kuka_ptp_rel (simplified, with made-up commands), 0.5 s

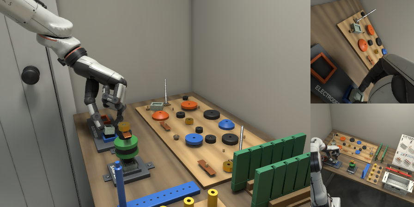R joints -10 5 123 -63 57 44, 521 -47 906, -29 -31 -91, 88 -45 -13, 11, tips 20 44 176, 22 88 178, 9 64 89, -14 61 79, -31 59 72. Torso joints 453. Camera 155 -610 1228, 65 66 -38, 69 -72 -5

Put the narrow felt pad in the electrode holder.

PTP_REL {A1 -0.05, A2 0.45, A3 0.22, A4 -0.28, A5 -0.50, A6 0.85}
GRIP(0.0)
